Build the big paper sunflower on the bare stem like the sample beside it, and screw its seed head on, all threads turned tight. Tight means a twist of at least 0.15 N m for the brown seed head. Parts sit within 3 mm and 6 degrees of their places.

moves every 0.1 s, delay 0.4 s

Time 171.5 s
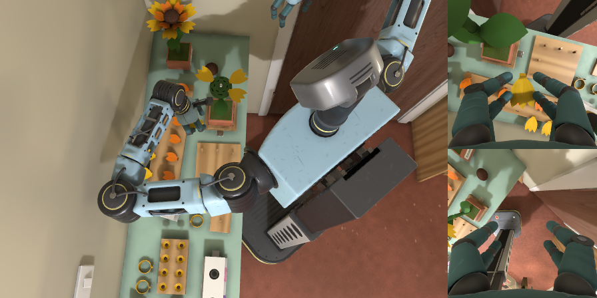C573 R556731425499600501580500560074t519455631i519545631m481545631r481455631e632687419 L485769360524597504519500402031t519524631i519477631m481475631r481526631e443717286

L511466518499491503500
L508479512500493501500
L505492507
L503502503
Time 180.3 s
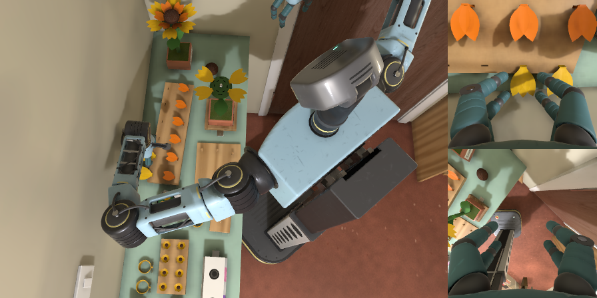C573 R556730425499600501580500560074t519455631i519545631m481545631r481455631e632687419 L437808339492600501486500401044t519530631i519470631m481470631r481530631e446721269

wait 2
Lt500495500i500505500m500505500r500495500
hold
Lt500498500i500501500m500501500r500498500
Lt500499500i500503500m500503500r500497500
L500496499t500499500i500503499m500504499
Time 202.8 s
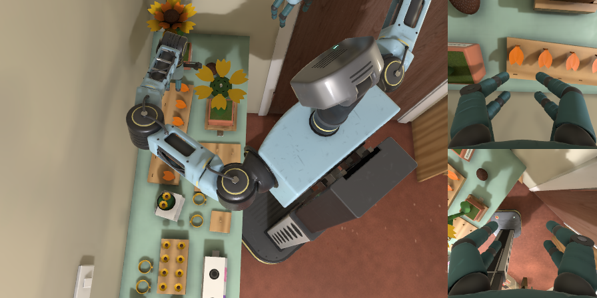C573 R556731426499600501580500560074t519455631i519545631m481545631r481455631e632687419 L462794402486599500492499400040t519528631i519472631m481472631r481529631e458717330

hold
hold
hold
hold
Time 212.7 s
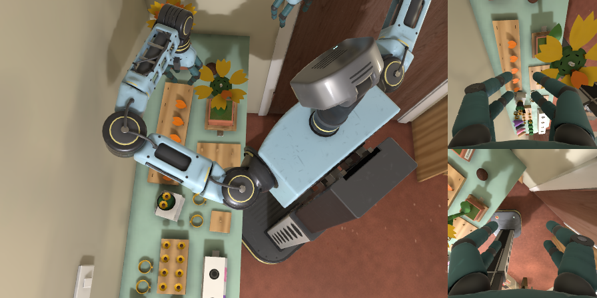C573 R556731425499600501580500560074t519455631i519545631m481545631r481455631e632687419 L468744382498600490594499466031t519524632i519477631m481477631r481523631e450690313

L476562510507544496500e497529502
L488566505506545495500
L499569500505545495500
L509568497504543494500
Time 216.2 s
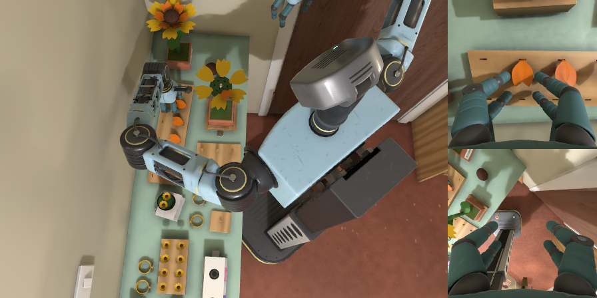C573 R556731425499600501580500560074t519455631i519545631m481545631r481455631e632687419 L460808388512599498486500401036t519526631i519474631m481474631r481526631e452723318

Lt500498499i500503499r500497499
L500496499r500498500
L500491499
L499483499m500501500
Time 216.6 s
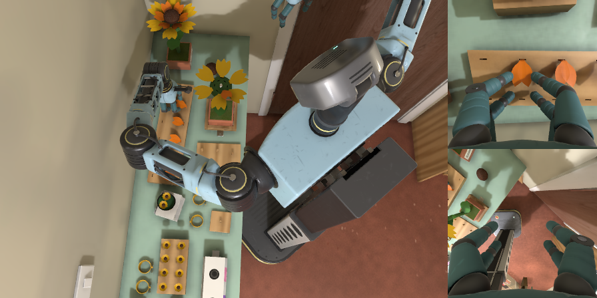C573 R556731425499600501580500560074t519455631i519545631m481545631r481455631e632687419 L460808388512599498486500401026t519520631i519478631m481479631r481521631e452723318

L498475499500501500500
L498465499500504500500
L498454499500508500500e494477496
L499442500500514500500e495473498
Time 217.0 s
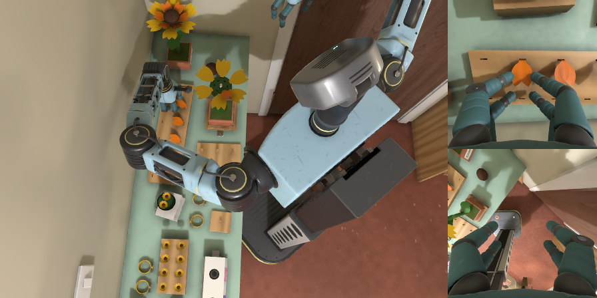C573 R556731425499600501580500560074t519455631i519545631m481545631r481455631e632687419 L460806388512599498486500401024t519519631i519479631m481481630r481519631e451722317

L501431501500520500500e496467499
L505425501500525501500
L509423501500528501500
L516424502500530501500
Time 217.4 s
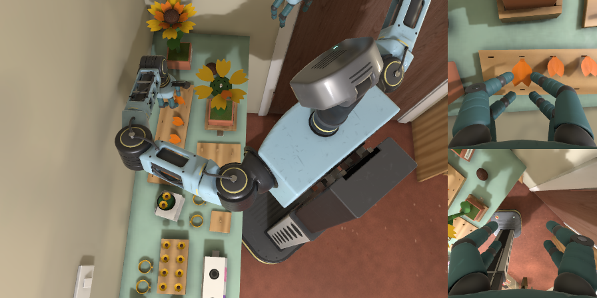C573 R556731425499600501580500560074t519455631i519545631m481545631r481455631e632687419 L459795388512599498481500402024t519519631i519479631m481482630r481519631e449716315

L524426503500531501500
L533431504500533501500e509471513
L542437504500534501500e512472517
L551448505500535501500e516475523
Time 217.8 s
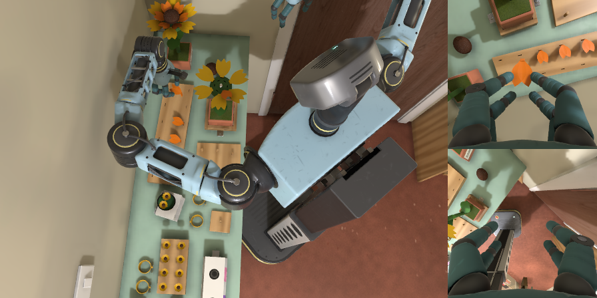C573 R556731425499600501580500560074t519455631i519545631m481545631r481455631e632687419 L461770388510599495455500411024t519519631i519479631m481482630r481519631e448705315

L558461506501534501500e518480525
L559476506501529501500
L556490505501520500500
L546503504501511500500
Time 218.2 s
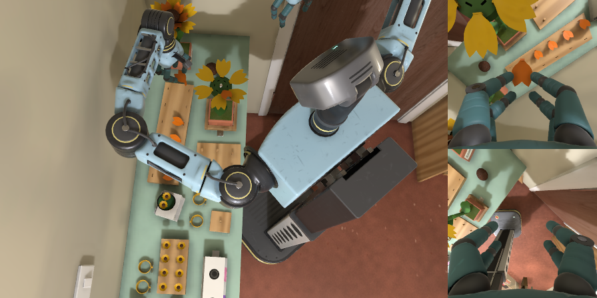C573 R556731425499600501580500560074t519455631i519545631m481545631r481455631e632687419 L474746390506600493422500437024t519519631i519479631m481482630r481519631e451696320

L533512503
L520515501
L509514499
L503511498
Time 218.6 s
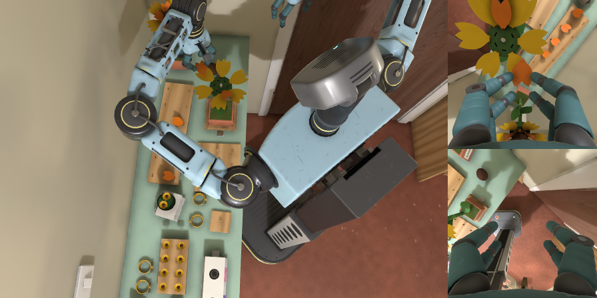C573 R556731425499600501580500560074t519455631i519545631m481545631r481455631e632687419 L490740392502600493409499459024t519519631i519479631m481482630r481519631e457692327

hold
hold
hold
hold
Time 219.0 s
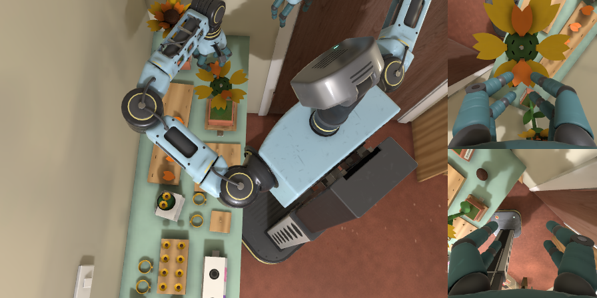C573 R556731426499600501580500560074t519455631i519545631m481545631r481455631e632687419 L497745393502600493408499461024t519519631i519479631m481482630r481519631e458694329

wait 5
L500501499
L500502500
L500503500
L499503499
L499504498
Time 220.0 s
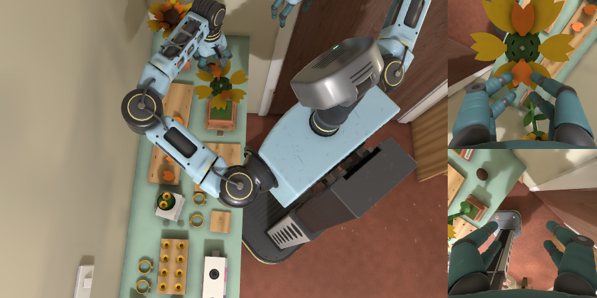C573 R556731425499600501580500560074t519455631i519545631m481545631r481455631e632687419 L497746392503600493408500461024t519519631i519479631m481482630r481519631e458695329

L500505498
L500505498501501498500
L499505498502501497500
L499504498
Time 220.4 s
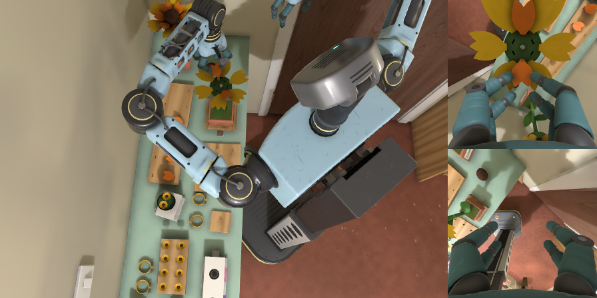C573 R556731426499600501580500560074t519455631i519545631m481545631r481455631e632687419 L497747393502600493408500461024t519519631i519479631m481482630r481519631e458695330

L499503497
L500502498
L500502498501500500500
L500501499
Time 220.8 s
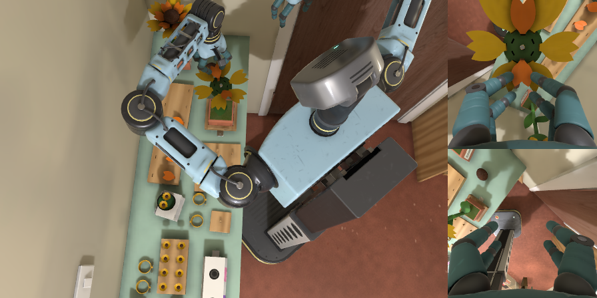C573 R556731426499600501580500560074t519455631i519545631m481545631r481455631e632687419 L497749393504600494408502462024t519519631i519479631m481482630r481519631e457697329

hold
hold
Lt500499500
Li500501500
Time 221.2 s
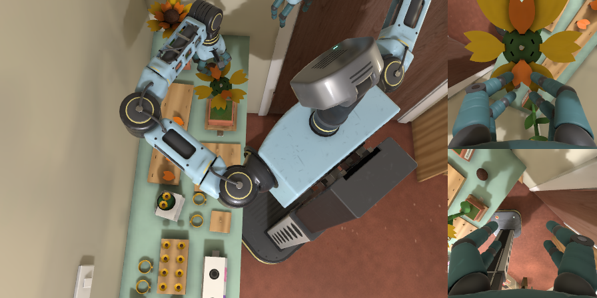C573 R556731425499600501580500560074t519455631i519545631m481545631r481455631e632687419 L497750392505600495407503462024t519519631i519479631m481482630r481519631e457697328

Lt500501500i500499500m500499500r500501500
Lt500502500i500497500m500497500r500503500
Lt500502500
Lt500502500i500499500
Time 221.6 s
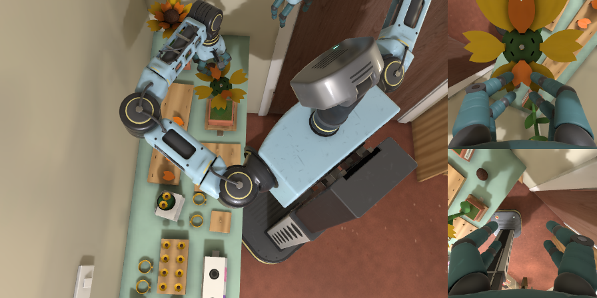C573 R556731425499600501580500560074t519455631i519545631m481545631r481455631e632687419 L497750393505600495407503462025t519519631i519479631m481482630r481519631e457697328

L500498498m500498500
L500490498t500501500m500498501r500501500
L499482498t500501500
L496476500500498500500
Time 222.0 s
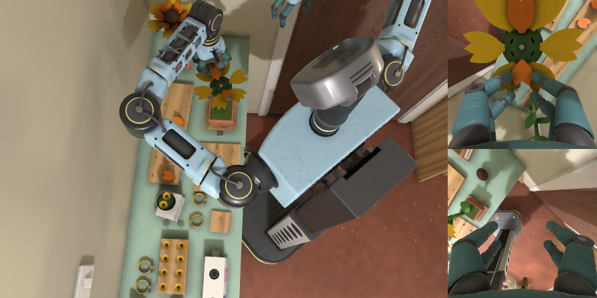C573 R556731425499600501580500560074t519455631i519545631m481545631r481455631e632687419 L497750393505600495407503462029t519521631i519476631m481480630r481521631e457697328

L490477501500496500500e501488498
L476484503500491500500
L460493505499486500500
L445508505499479500500
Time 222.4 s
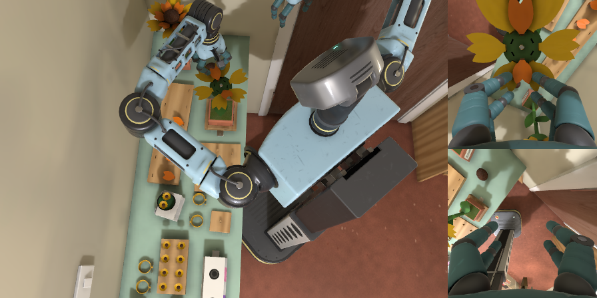C573 R556731425499600501580500560074t519455631i519545631m481545631r481455631e632687419 L497747393505600495407503462030t519523631i519477631m481478631r481522631e457696328

L435521504498474500500
L433537499498471500500
L437548492498470500500e487521483
L448560483498469499500e486523480
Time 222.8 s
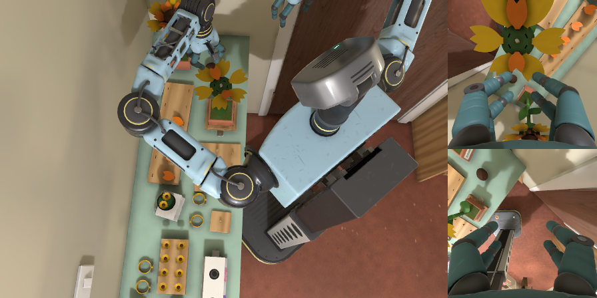C573 R556731425499600501580500560074t519455631i519545631m481545631r481455631e632687419 L488742394506600495412503452030t519523631i519477631m481477631r481522631e455694326

L460566476499469500500
L475571468499470499500
L487572463499471499500
L496570460498473499500
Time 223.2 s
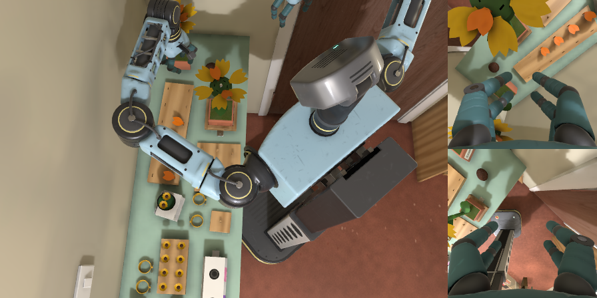C573 R556731426499600501580500560074t519455631i519545631m481545631r481455631e632687419 L467754395508600495432502426030t519523631i519477631m481477631r481522631e451701320

L502566460499475499500
L504558464499480499500e495521476
L503549469499485499500e497516480
L499536477500491499500e499512488
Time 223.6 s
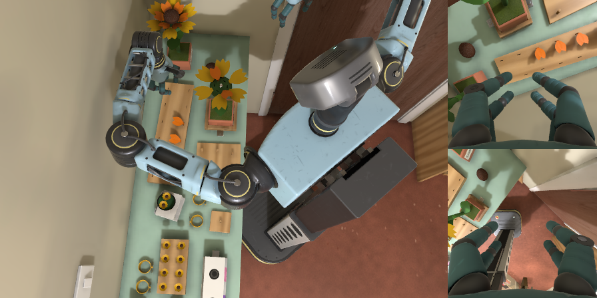C573 R556730425499600501580500560074t519455631i519545631m481545631r481455631e632687419 L458777385511599496461501408030t519523631i519477631m481477631r481522631e446710310

L497525484500495500500e499508491
L496514491
L498507495500499500500
hold
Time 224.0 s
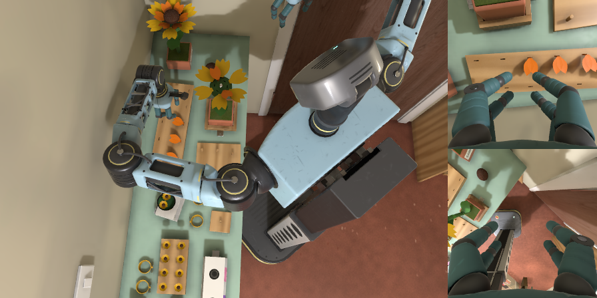C573 R556730425499600501580500560074t519455631i519545631m481545631r481455631e632687419 L459797374513599498483500401030t519523631i519477631m481477631r481523631e445716303

hold
hold
hold
hold
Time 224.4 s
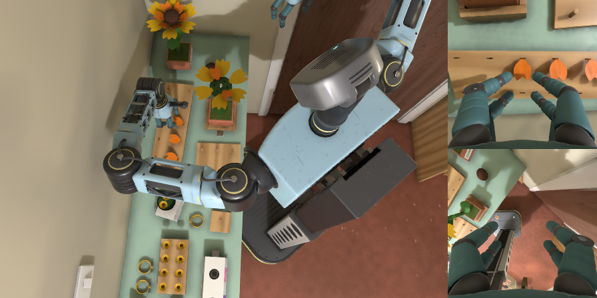C573 R556731425499600501580500560074t519455631i519545631m481545631r481455631e632687419 L458802371513599498486500401030t519523631i519477631m481477631r481523631e444718301

L501506499t500503500i500497500m500497500r500504500
L501512499500500501500
L501516499m500497500
L501515499i500499500
L501511499
hold
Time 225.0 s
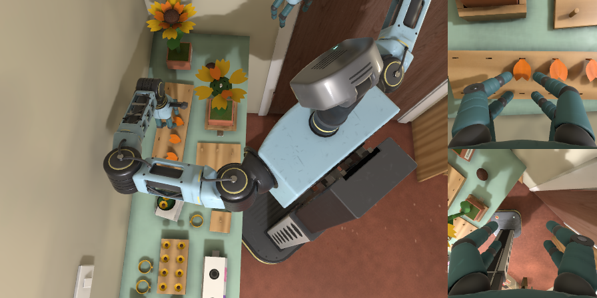C573 R556731425499600501580500560074t519455631i519545631m481545631r481455631e632687419 L458804371513599498486500401034t519525631i519475631m481476631r481525631e444718301

L500502499
hold
hold
hold
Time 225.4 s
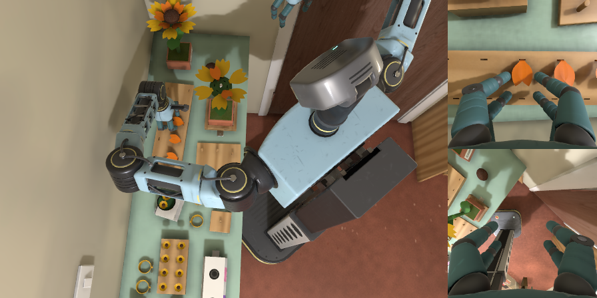C573 R556731425499600501580500560074t519455631i519545631m481545631r481455631e632687419 L458808371513599498486500401036t519526631i519474631m481474631r481526631e445720302

hold
Lt500495500i500505500m500505500r500496500
hold
Lt500495500m500505500r500496500
Lt500497500i500504500m500504500r500496500
Lt500499500i500502500r500499500
Lt500498500i500502500m500503500r500498500
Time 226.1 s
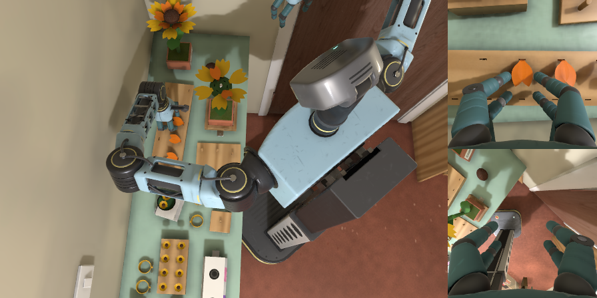C573 R556731425499600501580500560074t519455631i519545631m481545631r481455631e632687419 L458808371513599498486500401029t519522631i519477631m481477631r481524631e445721303

L500496499i500503499m500502499
L500491499m500502499
L499482500500501500500t500498499r500498499
L499475501500502500500m500501500r500499500
L498465505500506500500r500499500
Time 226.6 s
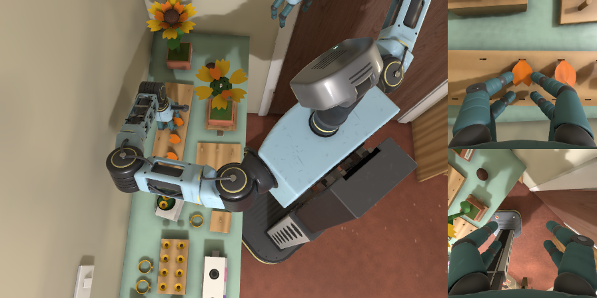C573 R556731425499600501580500560074t519455631i519545631m481545631r481455631e632687419 L458808371513599498486500401025t519520631i519479631m481481631r481521631e445720302

L499455511500513500500
L500446518500523500500e501477515
L503440523500534501500
L506438526500542501500
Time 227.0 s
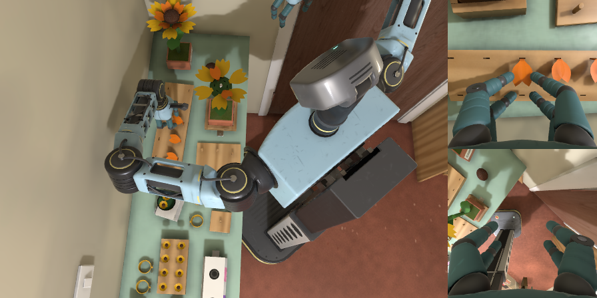C573 R556731425499600501580500560074t519455631i519545631m481545631r481455631e632687419 L457802371513599498485500401024t519519631i519480631m481483630r481520630e444718301

L509439528501547501500
L513441527501550500500
L517443526500551500500
L522445523500552500500e515476532
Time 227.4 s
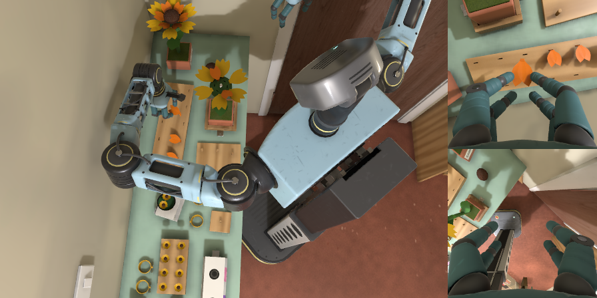C573 R556730425499600501580500560074t519455631i519545631m481545631r481455631e632687419 L457785377511599495459500409024t519519631i519480631m481483631r481519631e445710307

L527447521501552501500
L532450517501553501500
L537453512501554500500
L541458507501555500500
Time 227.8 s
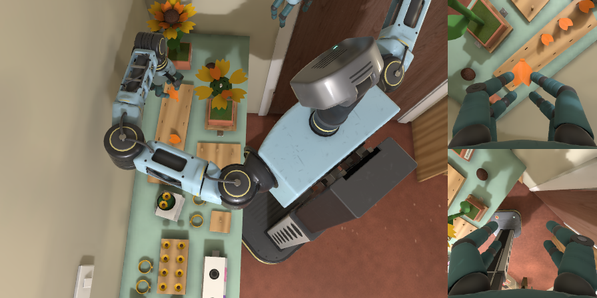C573 R556731425499600501580500560074t519455631i519545631m481545631r481455631e632687419 L461765386506599491416500445024t519519631i519480631m481483631r481519631e449703316

L545463502501556499500e513482515
L549469496501556499500
L552475490501556499500
L554481485501556499500
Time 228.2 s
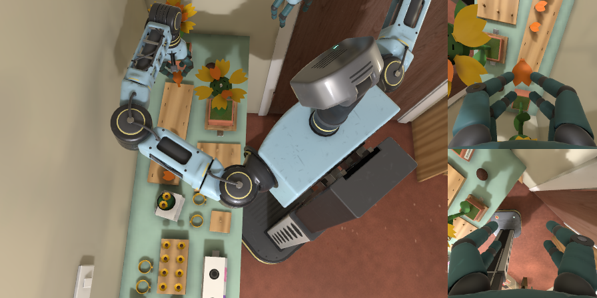C573 R556731425499600501580500560074t519455631i519545631m481545631r481455631e632687419 L472749392499599490400500504024t519519631i519480631m481483631r481519631e454696323

L555487481500556499500e507494507
L554494478500555499500
L552500475500554499500
L548507474500550499500
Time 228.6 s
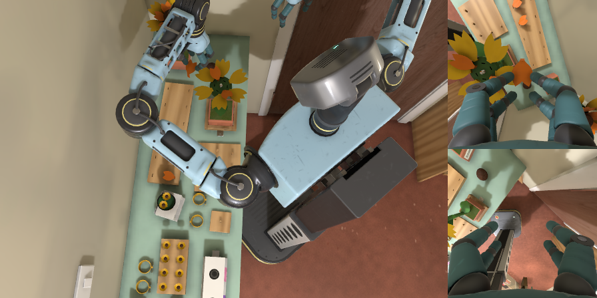C573 R556731425499600501580500560074t519455631i519545631m481545631r481455631e632687419 L488739391494600493422500563024t519519631i519480631m481483631r481519631e457692327

L544512474500543498500
L535517478500532498500
L525520483500521498500e502508505
L515520489500511499500
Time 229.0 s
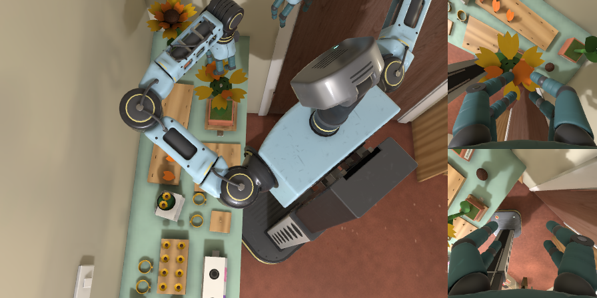C573 R556731425499600501580500560074t519455631i519545631m481545631r481455631e632687419 L506737384491600498475500597024t519519631i519480631m481483631r481519631e459691329

L507517493
L503512496
hold
L500503499
